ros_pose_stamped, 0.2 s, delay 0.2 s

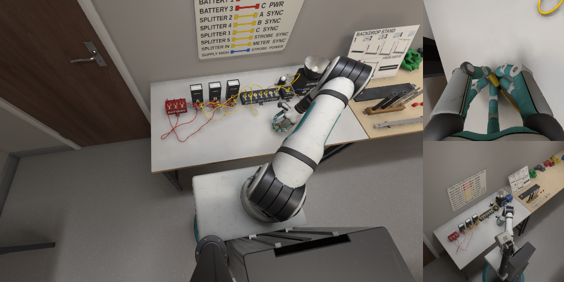R 459 -290 782, -12 52 -84, 18 -83 -54, 25, tips 0 -21 146, 19 -6 146, 12 17 146, -12 16 146, -18 -6 146. Base. Camera 4 174 1659, 44 -7 -90, -17 -99 0
pose: {position: {x: 0.4588, y: -0.2903, z: 0.7815}, orientation: {x: -0.955, y: -0.102, z: 0.031, w: 0.277}}
gripper: {position: 0.0250}
thumb: {thumb_x: 0.0000, thumb_y: -0.0208, thumb_z: 0.1460}
index: {index_x: 0.0189, index_y: -0.0062, index_z: 0.1457}
middle: {middle_x: 0.0123, middle_y: 0.0166, middle_z: 0.1458}
ring: {ring_x: -0.0120, ring_y: 0.0161, ring_z: 0.1458}
little: {little_x: -0.0183, little_y: -0.0057, little_z: 0.1459}
base: {forward: 0.0000, left: 0.0000, turn_left: 0.000}

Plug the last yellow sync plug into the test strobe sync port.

pose: {position: {x: 0.4591, y: -0.2929, z: 0.7828}, orientation: {x: -0.930, y: -0.101, z: 0.035, w: 0.353}}
gripper: {position: 0.0227}
thumb: {thumb_x: 0.0000, thumb_y: -0.0205, thumb_z: 0.1463}
index: {index_x: 0.0194, index_y: -0.0059, index_z: 0.1455}
middle: {middle_x: 0.0120, middle_y: 0.0161, middle_z: 0.1455}
ring: {ring_x: -0.0109, ring_y: 0.0150, ring_z: 0.1458}
little: {little_x: -0.0177, little_y: -0.0057, little_z: 0.1459}
